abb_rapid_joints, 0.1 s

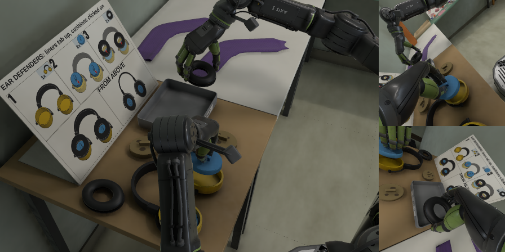R joints 94 18 -71 54 -82 76 152, 620 -55 129, -1 -1 -100, 44 90 -1, 76, tips 15 3 126, 21 94 126, 4 94 126, -13 91 122, -27 92 108. L joints 59 43 -28 107 94 -93 -22, 441 160 109, 3 -10 -99, -25 96 -10, 4, tips 15 -38 124, 21 -56 126, 4 -57 125, -13 -51 122, -28 -53 109. Torso joints 231. Camera 135 601 760, 43 -54 -72, -78 -63 1
T_ROB_R: MoveAbsJ [93.8,17.8,-70.6,53.7,-82.2,76.3,151.8], vmax, fine, tool0;
T_ROB_R: g_MoveTo 75.7;
T_ROB_R: Set_thumb [15.3,3.5,125.7];
T_ROB_R: Set_index [21.1,93.9,126.1];
T_ROB_R: Set_middle [4.1,94.5,125.9];
T_ROB_R: Set_ring [-12.5,91.4,121.9];
T_ROB_R: Set_little [-27.0,92.5,108.0];
T_ROB_L: MoveAbsJ [58.9,42.7,-28.3,107.1,94.4,-93.0,-21.9], vmax, fine, tool0;
T_ROB_L: g_MoveTo 3.9;
T_ROB_L: Set_thumb [14.8,-37.5,124.0];
T_ROB_L: Set_index [21.4,-55.8,125.5];
T_ROB_L: Set_middle [3.7,-57.1,125.5];
T_ROB_L: Set_ring [-12.5,-50.9,121.7];
T_ROB_L: Set_little [-27.8,-52.7,109.3];
Set_torso [230.8];

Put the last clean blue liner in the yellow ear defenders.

T_ROB_R: g_MoveTo 60.7;
T_ROB_R: Set_thumb [17.1,41.5,121.7];
T_ROB_R: Set_index [19.9,69.4,125.9];
T_ROB_R: Set_middle [5.6,82.7,125.7];
T_ROB_R: Set_ring [-12.0,87.1,122.0];
T_ROB_R: Set_little [-27.3,93.8,107.2];
T_ROB_L: g_MoveTo 0.0;
T_ROB_L: Set_thumb [15.9,-43.5,122.0];
T_ROB_L: Set_index [20.4,-50.8,123.5];
T_ROB_L: Set_middle [3.7,-55.1,124.4];
T_ROB_L: Set_ring [-12.5,-51.6,121.7];
T_ROB_L: Set_little [-27.6,-53.5,109.3];
